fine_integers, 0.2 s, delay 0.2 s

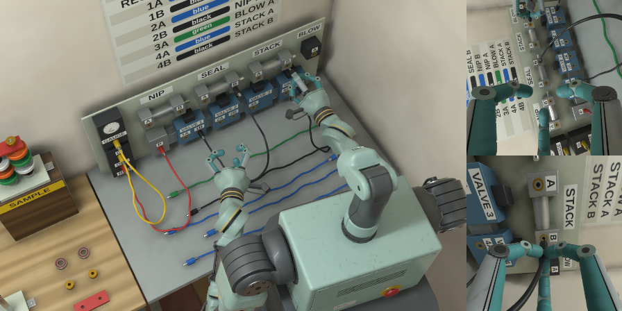R 682 -149 216, 99 17 0, 10 -57 82, 5, tips 0 -11 133, 8 5 133, -10 6 134. L 470 118 250, 93 -30 -21, -29 -26 -92, 41, tips 0 29 133, 24 -14 133, -24 -15 132. Base. Camera -395 384 1761, 49 -15 -86, -31 -95 -1
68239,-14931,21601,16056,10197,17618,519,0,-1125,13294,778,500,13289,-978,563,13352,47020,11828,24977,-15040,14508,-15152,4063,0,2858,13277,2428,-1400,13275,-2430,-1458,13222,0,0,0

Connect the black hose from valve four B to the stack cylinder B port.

69211,-14673,21631,16198,10359,17412,0,0,70,12427,-732,-433,11948,669,-361,11965,47018,11830,24977,-15039,14508,-15151,4125,0,2853,13277,2456,-1408,13287,-2514,-1524,13186,0,5,2
